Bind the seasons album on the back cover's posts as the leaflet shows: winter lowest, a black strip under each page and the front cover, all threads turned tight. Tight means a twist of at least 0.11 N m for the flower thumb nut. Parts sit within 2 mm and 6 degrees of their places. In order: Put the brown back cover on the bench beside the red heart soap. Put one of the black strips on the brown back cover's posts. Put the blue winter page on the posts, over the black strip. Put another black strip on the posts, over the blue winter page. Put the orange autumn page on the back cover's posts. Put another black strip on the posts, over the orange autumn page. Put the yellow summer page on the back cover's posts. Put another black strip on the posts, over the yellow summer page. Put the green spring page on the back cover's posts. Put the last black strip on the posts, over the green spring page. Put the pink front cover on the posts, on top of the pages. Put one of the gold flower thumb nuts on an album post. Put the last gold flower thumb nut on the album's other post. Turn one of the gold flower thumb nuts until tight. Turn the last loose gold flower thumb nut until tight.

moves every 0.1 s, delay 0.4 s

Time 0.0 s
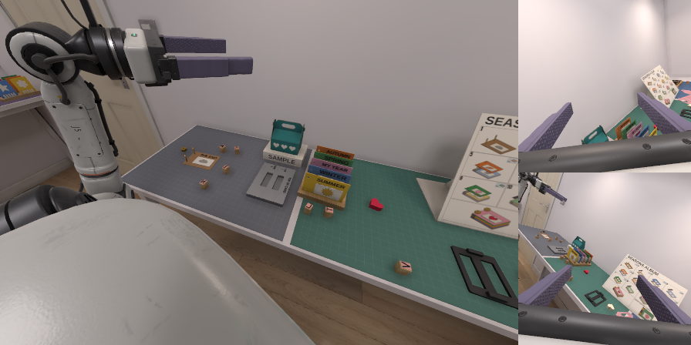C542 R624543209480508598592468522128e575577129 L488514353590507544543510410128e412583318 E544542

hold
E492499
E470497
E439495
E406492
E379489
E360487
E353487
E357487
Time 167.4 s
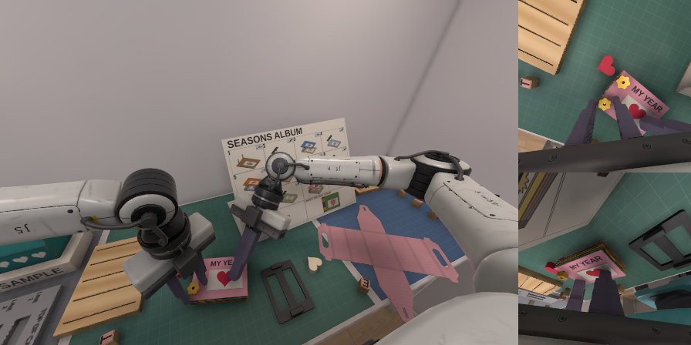C536 R484606299461576448581500441000e584553321 L464607293500600500554500584034e398526259 E474536

hold
L500501501500500500500
hold
L500501500
L499500500500500500483
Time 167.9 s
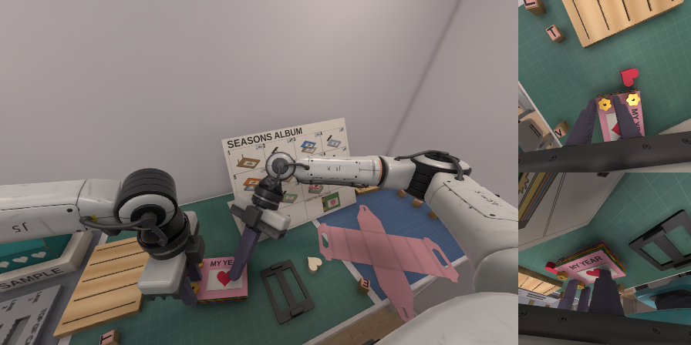C536 R484606299461576448581500441000e584553321 L463607293500600500496500600034e398524258 E474536

L499501500
L500501501500504500500
L500501501499524500500
L500500500499545500500
L500500500500554499500
L500500500500556499493
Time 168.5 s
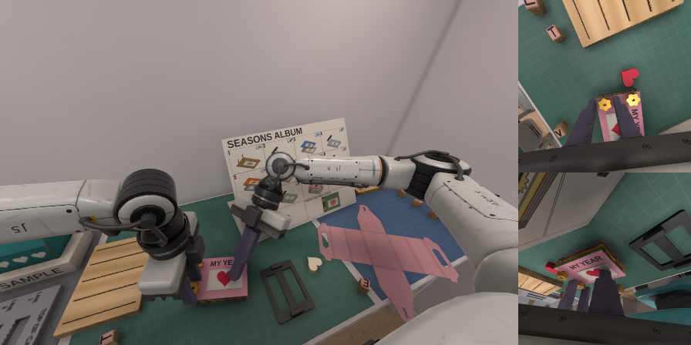C536 R484606299461576448581500441000e584553321 L463607293500600500496500600026e398524258 E474536

L500500500500556500504e500502500
L500500500500556500500
L500500500500557500500
L500500500499557500500
L500500500499556500500
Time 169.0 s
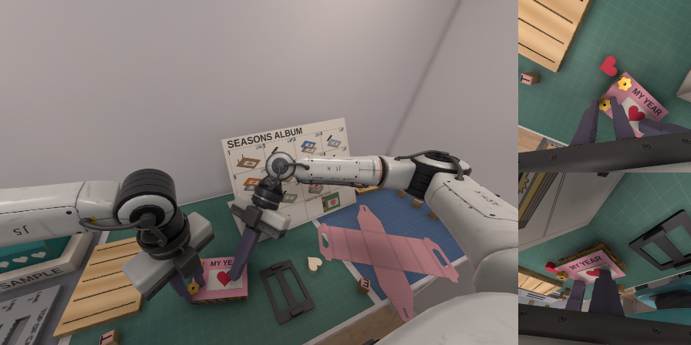C536 R484606299461576448581500441000e584553321 L463607293500600500567500575024e398527258 E474536

L500500500500556500500
L500500500500556500500
L500500500499556500500e499502500
L500500500499557500500
L500500500499557500500
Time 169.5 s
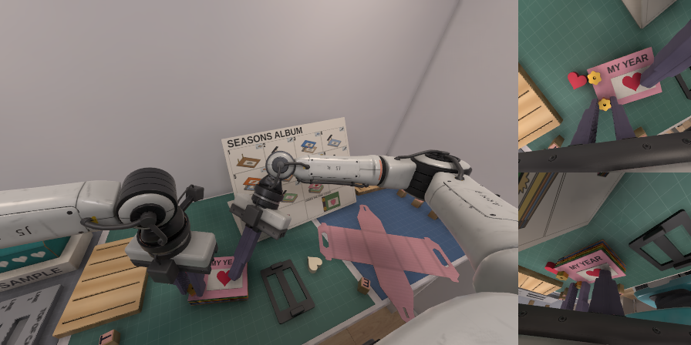C536 R484606299461576447581500441000e584553321 L463606293500600500595500468024e397529259 E474536

L500500500499556500500
L500500500499556499500
L500500500499556499500e500501500
L500500500500556500500
L500500500500557500500
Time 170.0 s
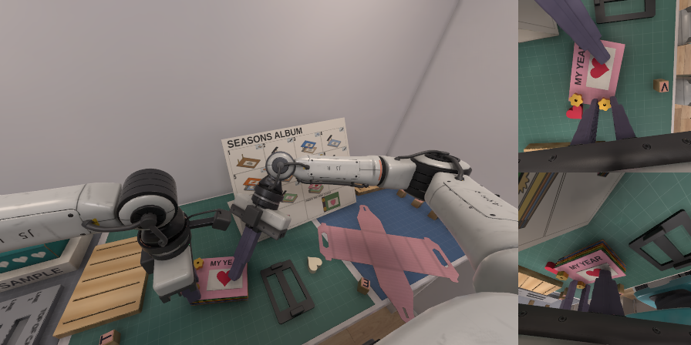C536 R484606299461576447581500441000e584553321 L463607293499600500528500404024e397531259 E474536

L500500500499557500500
L500500500499556500500
L500500500499556500500
L500500500500556500500
L500500500500556500500e500500500
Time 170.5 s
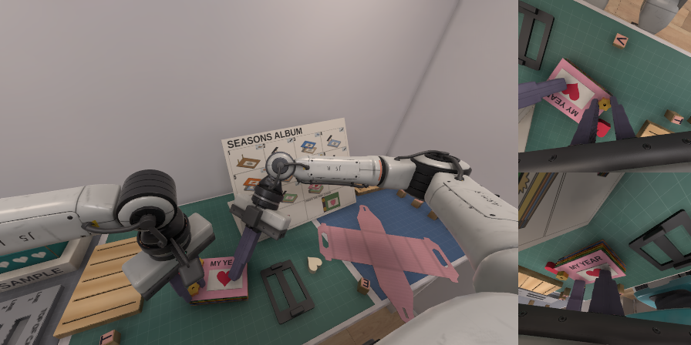C536 R484606299461576448581500441000e584553321 L463607293500600501430500429024e397533259 E474536

L500500500500557500500
L500500500499553500511
L500500500499533500500
L500500500500508500500
L500500500500478500500
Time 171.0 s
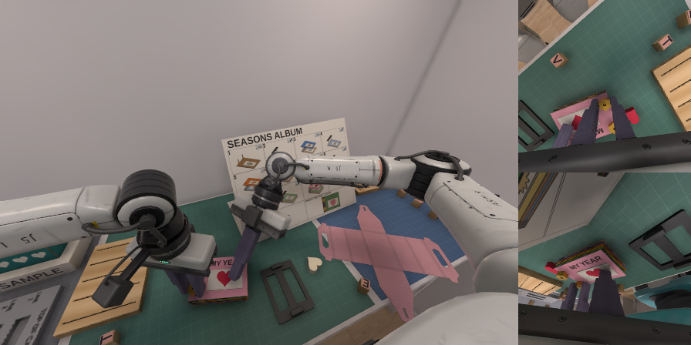C536 R484606299461576447581500441000e584553321 L463607293500600501403500526024e396535259 E474536

L500500500500455500500
L499501501500445500500e501495500
L499501501500443500500
L500500501500443500500
L500500501500444500500
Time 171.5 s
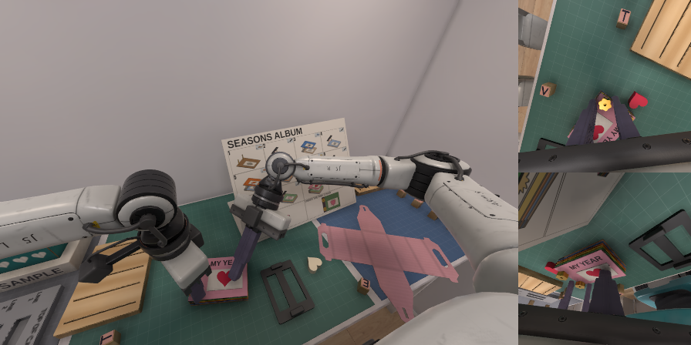C536 R484606299461576448581500441000e584553321 L464607293500600500419500559035e397535259 E474536

L500501501500444500500
L500501501500444500500
L500500501500444500500
L499500500500444500500e501494500
L499501500500444500500
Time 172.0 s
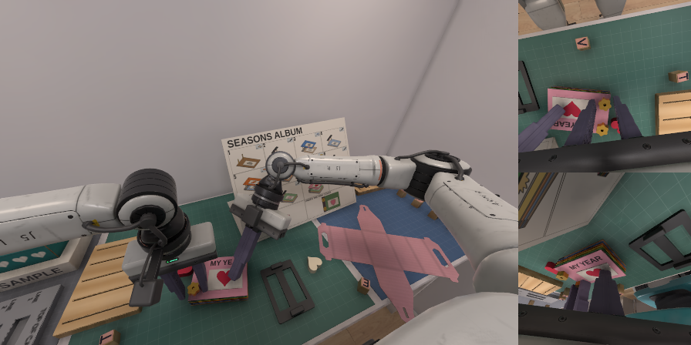C536 R484606299461576448581500441000e584553321 L463607293500600500409500459035e397533259 E474536

L500501501500444500500
L500500501501443500500
L500500501501443500500
L499500501500444500500
L499501501500444499500e499494498
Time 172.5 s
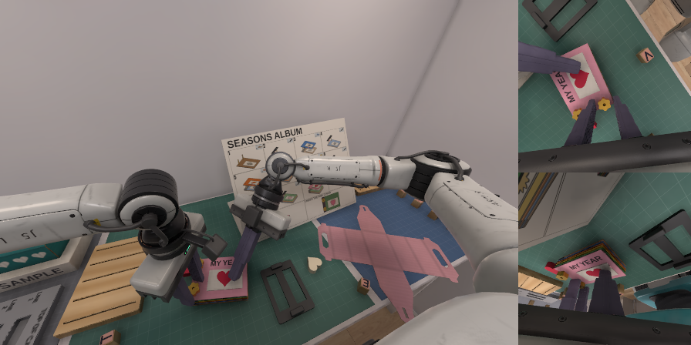C536 R484606299461576448581500441000e584553321 L463607293499600500491500400035e397532259 E474536

L500501500500444500500
L500500500500444500500
L500500501500444500500
L499501500500444500500
L499501500500444500500
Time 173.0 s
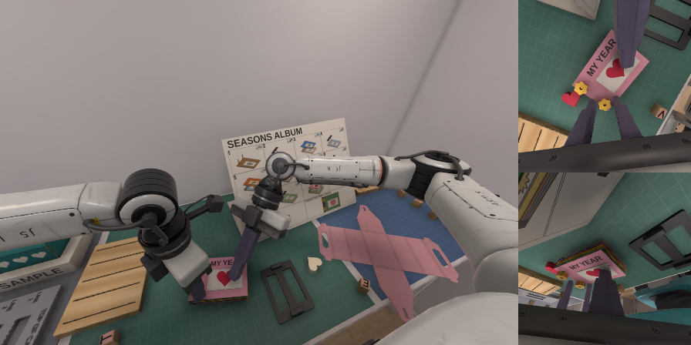C536 R484606299461576448581500441000e584553321 L463607293500600500583500444035e397530259 E474536

L500500501500443500500
L500500501500443500500e502492500
L500500501500444500500
L500500500500444500500
L500501500500448500500
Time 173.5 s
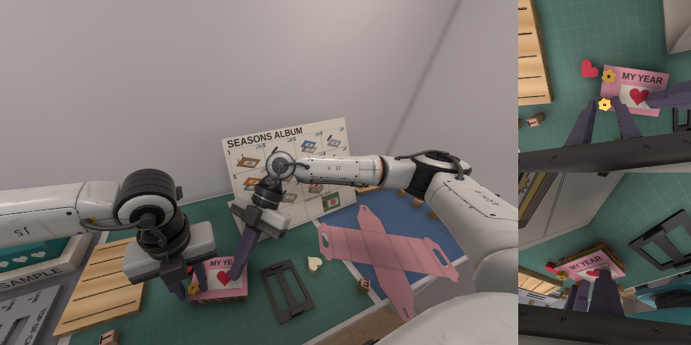C536 R484606299461576448581500441000e584553321 L463607293500600500590500544035e397528258 E474536

L500501501500468500500
L500500501499488500500
hold
hold
L499501500500501500482
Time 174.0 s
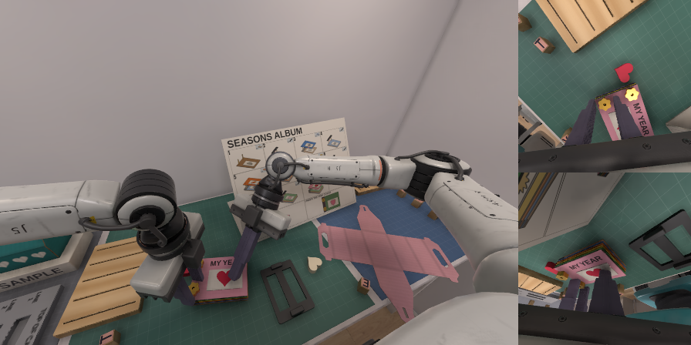C536 R484606299461576448581500441000e584553321 L463607293500600500507500600035e398524258 E474536

L499502500500504500500
L500501500500524500500
L500500501500545500500
L500500501500554500500
L500500501500556500500
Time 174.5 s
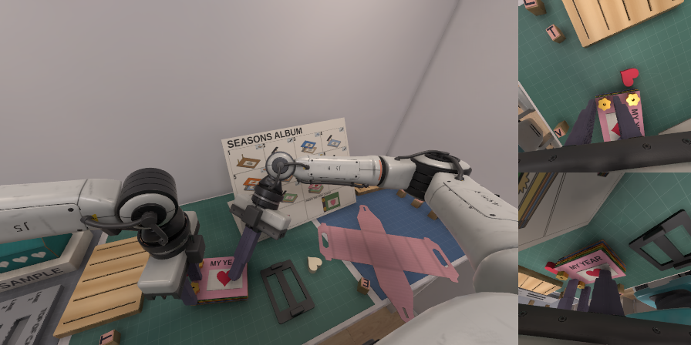C536 R484606299461576448581500441000e584553321 L463607293500600500496500600035e398524258 E474536

L500500501500556500500e499503500
L500500501500556499500
L500500501499557500504
L500500501500557500500
L500500501500556499500
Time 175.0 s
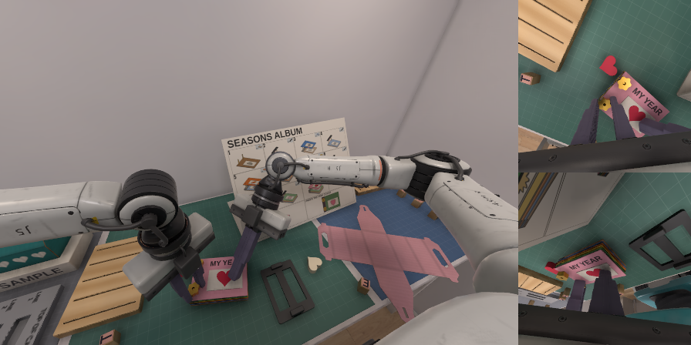C536 R484606299461576448581500441000e584553321 L464607293500600500567500574023e398527259 E474536

L500500501500556499500
L500500501500556500500e500501500
L500500501500556500500
L500500501500556500500
L500500501500556500500
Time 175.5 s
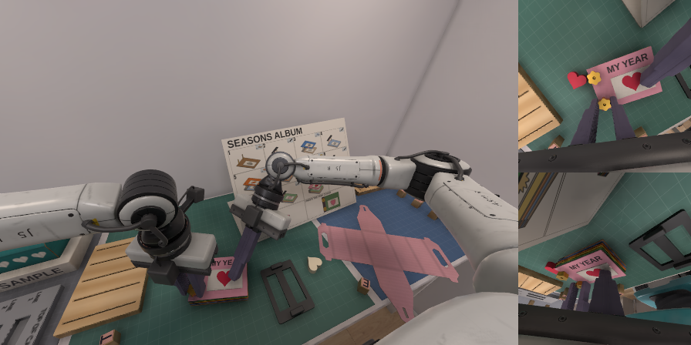C536 R484606299461576448581500441000e584553321 L463607293500600500595500468024e397530259 E474536

L500500501499557500500
L500500501499557500500
L500500501500556499500e499501499
L500500501500556499500
L500500501500556500500
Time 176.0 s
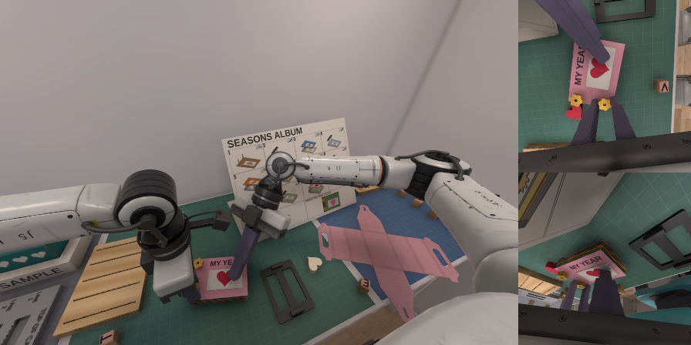C536 R484606299461576448581500441000e584553321 L463607293500600500529501404024e397531259 E474536

L500500501500556500500
L500500501500557500500
L500500501500557500500
L500500501500556500500e500499500
L500500501500556500500
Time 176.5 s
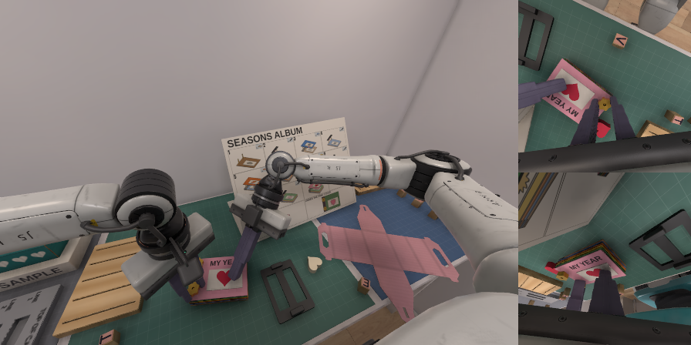C536 R484606299461576448581500441000e584553321 L463607293500600500430500429024e397533259 E474536

L500500501500556500500
L500500501500552500511
L500500501500533500500
L500499501500508500500
L500500501500478500500
